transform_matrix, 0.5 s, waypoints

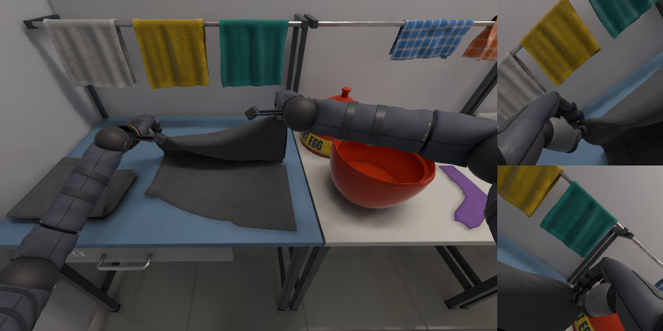R 722 -93 996, 51 0 -86, 86 0 51, 0, tips 15 44 123, 19 59 126, 4 58 126, -12 51 122, -28 52 109. L 744 314 910, 51 1 -86, -86 -1 -51, 0, tips 16 -46 121, 22 -60 126, 3 -57 125, -12 -52 122, -28 -54 109. Base. Head 0 42. Camera 134 0 1327, 74 0 -67, 0 -100 0
right matrix: -0.005 0.860 0.511 0.722 1.000 0.004 0.004 -0.093 0.001 0.511 -0.860 0.996; gripper: 0.000; thumb: 0.015 0.044 0.123; index: 0.019 0.059 0.126; middle: 0.004 0.058 0.126; ring: -0.012 0.051 0.122; little: -0.028 0.052 0.109
left matrix: 0.007 -0.859 0.512 0.744 -1.000 -0.005 0.005 0.314 -0.002 -0.512 -0.859 0.910; gripper: 0.000; thumb: 0.016 -0.046 0.121; index: 0.022 -0.060 0.126; middle: 0.003 -0.057 0.125; ring: -0.012 -0.052 0.122; little: -0.028 -0.054 0.109
base: 0.000 0.000 0.000
head: 0.000 0.734

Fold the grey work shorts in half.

right matrix: 0.003 0.845 0.534 0.656 1.000 -0.003 0.000 -0.092 0.002 0.534 -0.845 0.983; thumb: 0.019 0.072 0.108; index: 0.020 0.037 0.117; middle: 0.004 0.047 0.121; ring: -0.012 0.051 0.121
left matrix: -0.001 -0.845 0.535 0.707 -1.000 0.002 0.000 0.316 -0.001 -0.535 -0.845 0.901; thumb: 0.020 -0.069 0.108; index: 0.020 -0.038 0.117; middle: 0.004 -0.048 0.121; little: -0.027 -0.054 0.109
